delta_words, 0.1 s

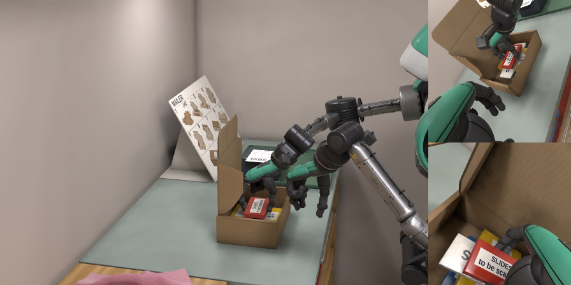R 110 677 1538, 0 100 0, -95 0 30, 51, tips 15 16 124, 24 81 125, 6 83 125, -10 43 56, -22 42 51. L 211 574 1293, 0 100 0, 62 0 -79, 44, tips 15 -17 124, 23 -76 125, 6 -76 125, -10 -41 66, -22 -39 59. Base. Camera 736, 0 31 95, 100 1 0

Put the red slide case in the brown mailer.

R down 7 tipaway 0 close 15t501514498i499491499m500494499r500500500l500500500 L right 0t500501500i500500500m500500500r500500500l500500500 B500500500
